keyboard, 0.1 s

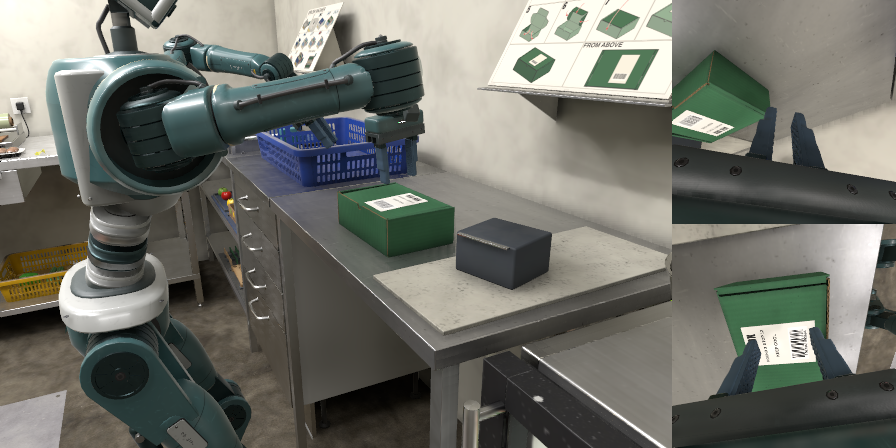R 115 249 1016, 8 100 4, -86 9 -50, 56. L -25 221 1268, 56 83 1, 35 -25 90, 18. Base. Camera 402, -1 33 94, 100 4 0

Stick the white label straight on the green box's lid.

R> a4 r8 s17 q2 l2 z3
